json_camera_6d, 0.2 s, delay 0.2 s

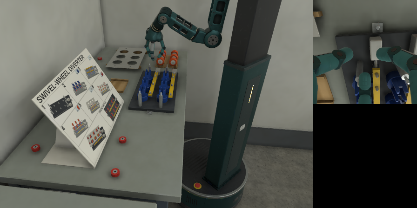R -12 -271 1360, -1 84 55, 75 36 -55, 39, tips 0 -28 153, 24 14 153, -24 14 152. Base. Camera 632, 1 -84 -55
{"arm": {"position": [-0.012, -0.271, 1.360], "rotation": [0.657, -0.410, 0.632, 0.754, 0.364, -0.547], "gripper": 0.039, "thumb": [0.000, -0.028, 0.153], "index": [0.024, 0.014, 0.153], "middle": [-0.024, 0.014, 0.152]}, "base": [0.000, 0.000, 0.000]}

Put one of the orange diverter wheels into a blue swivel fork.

{"arm": {"position": [0.035, -0.308, 1.431], "rotation": [0.849, -0.288, 0.442, 0.528, 0.470, -0.708], "gripper": 0.038, "thumb": [0.000, -0.027, 0.153], "index": [0.024, 0.013, 0.153], "middle": [-0.024, 0.013, 0.152]}, "base": [0.000, 0.000, 0.000]}
